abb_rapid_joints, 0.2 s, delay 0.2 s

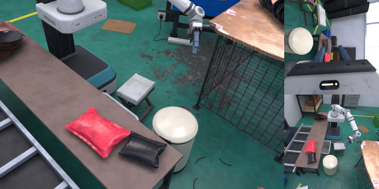R joints -30 73 47 -75 74 -150, 822 200 725, 57 -74 -35, 16 -32 93, 46. Torso joints 308. Camera 1297 -762 1403, -45 55 -70, 73 68 6
MoveAbsJ [-30.0,73.2,47.0,-75.4,73.6,-149.7], vmax, fine, tool0;
g_MoveTo 45.9;
Set_torso [307.6];

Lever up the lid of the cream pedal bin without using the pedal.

MoveAbsJ [-29.9,73.2,47.1,-75.5,73.6,-149.6], vmax, fine, tool0;
Set_torso [283.7];
